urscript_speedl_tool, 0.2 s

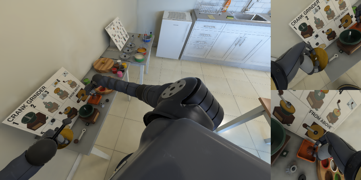R -340 660 474, 0 100 0, -95 0 32, 7, tips 15 29 124, 16 58 126, 7 45 63, -10 43 56, -22 42 51. L -367 560 131, 6 99 12, 90 0 -44, 15, tips 17 -25 107, 18 -67 108, 6 -45 63, -10 -43 56, -22 -42 51. Base. Camera 730, 0 78 62, 100 0 0

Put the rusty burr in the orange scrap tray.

speedl(in_tool([0.022, -0.005, 0.072, 0.00, 0.00, 0.00]), a=5) # right
rq_move(255) # right
set_thumb([0.000, 0.000, 0.000]) # right
set_index([0.000, 0.000, 0.000]) # right
set_middle([0.000, 0.000, 0.000]) # right
set_ring([0.000, 0.000, 0.000]) # right
set_little([0.000, 0.000, 0.000]) # right
speedl(in_tool([0.000, 0.000, 0.000, 0.00, 0.00, 0.00]), a=5) # left
rq_move(255) # left
set_thumb([0.000, 0.000, 0.000]) # left
set_index([0.000, 0.000, 0.000]) # left
set_middle([0.000, 0.000, 0.000]) # left
set_ring([0.000, 0.000, 0.000]) # left
set_little([0.000, 0.000, 0.000]) # left
set_base([0.000, 0.000, 0.00])
